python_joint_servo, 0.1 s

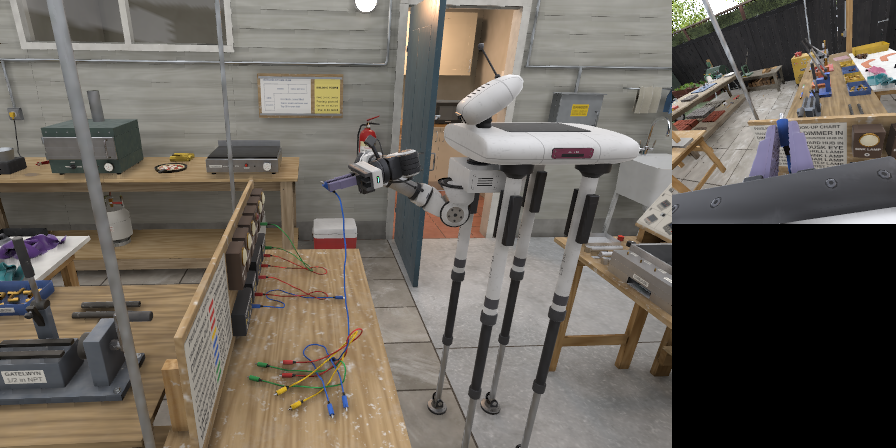R joints 12 113 -67 108 -139 90 79, 722 369 585, 95 27 -18, 27 -96 -2, 13. Torso joints 674. Base. Camera 806 1383 889, -9 -92 -37, -100 9 1
arm.servo_j([0.211, 1.980, -1.172, 1.880, -2.433, 1.572, 1.373])
arm.gripper.move(0.013)
torso.move(0.674)
base.move(0.000, 0.000, 0.000)

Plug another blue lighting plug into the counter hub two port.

arm.servo_j([0.238, 1.962, -1.077, 1.823, -2.455, 1.538, 1.253])
arm.gripper.move(0.000)
torso.move(0.675)
